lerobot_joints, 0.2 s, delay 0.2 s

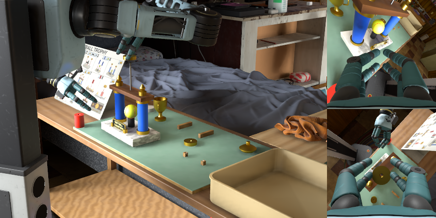R joints 72 59 -65 111 108 -81 40, 428 -135 317, -9 51 -85, 98 17 0, 38, tips 18 -27 131, 19 27 131, -19 28 131, -19 -29 131. L joints 53 46 -90 98 -53 34 -140, 395 -3 128, -7 -87 -50, -85 -21 49, 5, tips 19 11 131, 19 -10 131, -19 -12 131, -19 11 131. Torso joints 778. Base. Camera -1089 -791 654, 90 31 -31, 32 -95 0
{"right_j1.pos": 71.9, "right_j2.pos": 58.7, "right_j3.pos": -65.2, "right_j4.pos": 110.9, "right_j5.pos": 108.2, "right_j6.pos": -81.2, "right_j7.pos": 40.1, "right_grip.pos": 34, "right_thumb_x.pos": 18.4, "right_thumb_y.pos": -27.2, "right_thumb_z.pos": 131.3, "right_index_x.pos": 18.6, "right_index_y.pos": 26.7, "right_index_z.pos": 130.9, "right_middle_x.pos": -18.6, "right_middle_y.pos": 28.1, "right_middle_z.pos": 131.4, "right_ring_x.pos": -18.6, "right_ring_y.pos": -28.6, "right_ring_z.pos": 131.3, "left_j1.pos": 53.4, "left_j2.pos": 45.5, "left_j3.pos": -89.6, "left_j4.pos": 98.0, "left_j5.pos": -52.8, "left_j6.pos": 34.1, "left_j7.pos": -139.5, "left_grip.pos": 5, "left_thumb_x.pos": 18.6, "left_thumb_y.pos": 10.7, "left_thumb_z.pos": 131.0, "left_index_x.pos": 18.6, "left_index_y.pos": -10.5, "left_index_z.pos": 130.9, "left_middle_x.pos": -18.6, "left_middle_y.pos": -11.7, "left_middle_z.pos": 131.4, "left_ring_x.pos": -18.6, "left_ring_y.pos": 10.6, "left_ring_z.pos": 130.9, "t1.pos": 777.9, "forward.pos": 0.0, "left.pos": 0.0, "turn_left.pos": 0.0}

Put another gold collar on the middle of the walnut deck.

{"right_j1.pos": 71.1, "right_j2.pos": 58.6, "right_j3.pos": -65.7, "right_j4.pos": 110.9, "right_j5.pos": 107.3, "right_j6.pos": -80.3, "right_j7.pos": 40.3, "right_grip.pos": 34, "right_thumb_x.pos": 18.4, "right_thumb_y.pos": -27.4, "right_thumb_z.pos": 131.4, "right_index_x.pos": 18.6, "right_index_y.pos": 27.5, "right_index_z.pos": 131.3, "right_middle_x.pos": -18.6, "right_middle_y.pos": 18.1, "right_middle_z.pos": 129.4, "right_ring_x.pos": -18.6, "right_ring_y.pos": -18.1, "right_ring_z.pos": 129.3, "left_j1.pos": 53.4, "left_j2.pos": 45.5, "left_j3.pos": -89.5, "left_j4.pos": 97.9, "left_j5.pos": -52.8, "left_j6.pos": 34.1, "left_j7.pos": -139.5, "left_grip.pos": 5, "left_thumb_x.pos": 18.6, "left_thumb_y.pos": 10.9, "left_thumb_z.pos": 131.1, "left_index_x.pos": 18.6, "left_index_y.pos": -10.8, "left_index_z.pos": 131.0, "left_middle_x.pos": -18.6, "left_middle_y.pos": -11.3, "left_middle_z.pos": 131.2, "left_ring_x.pos": -18.6, "left_ring_y.pos": 10.9, "left_ring_z.pos": 131.0, "t1.pos": 778.0, "forward.pos": 0.2, "left.pos": 0.2, "turn_left.pos": 0.0}
